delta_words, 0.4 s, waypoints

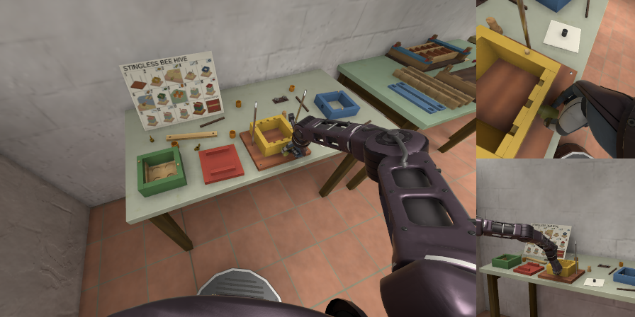R 200 593 483, -54 83 13, 83 50 26, 9, tips 14 24 104, 16 53 106, 6 38 53, -8 36 47, -18 35 43. Base. Camera 644, 0 80 60, 100 0 0

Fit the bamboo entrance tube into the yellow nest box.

R left 5 away 10 tipaway 0 close 9t504518494i501480492m500499500r500500500l500500500 B500500500
